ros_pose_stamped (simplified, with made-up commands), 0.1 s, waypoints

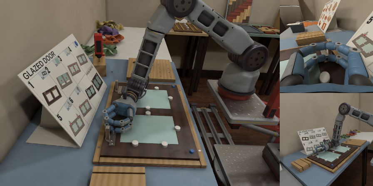R 867 335 873, 31 94 -14, 95 -31 0, 0, tips 18 -7 130, 18 6 130, -18 10 131, -18 -9 131. Base. Camera 800 875 1356, -3 -85 -53, -100 0 5
pose: {position: {x: 0.8673, y: 0.3349, z: 0.8732}, orientation: {x: -0.612, y: -0.444, z: -0.530, w: 0.385}}
gripper: {position: 0.0000}
thumb: {thumb_x: 0.0183, thumb_y: -0.0069, thumb_z: 0.1301}
index: {index_x: 0.0184, index_y: 0.0062, index_z: 0.1303}
middle: {middle_x: -0.0184, middle_y: 0.0104, middle_z: 0.1312}
ring: {ring_x: -0.0184, ring_y: -0.0089, ring_z: 0.1312}
base: {forward: 0.0000, left: 0.0000, turn_left: 0.000}

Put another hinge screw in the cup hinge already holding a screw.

pose: {position: {x: 0.8673, y: 0.3349, z: 0.8722}, orientation: {x: -0.613, y: -0.446, z: -0.526, w: 0.385}}
thumb: {thumb_x: 0.0183, thumb_y: -0.0063, thumb_z: 0.1296}
index: {index_x: 0.0184, index_y: 0.0039, index_z: 0.1294}
middle: {middle_x: -0.0184, middle_y: 0.0055, middle_z: 0.1290}
ring: {ring_x: -0.0184, ring_y: -0.0046, ring_z: 0.1293}
base: {forward: 0.0000, left: 0.0004, turn_left: 0.000}
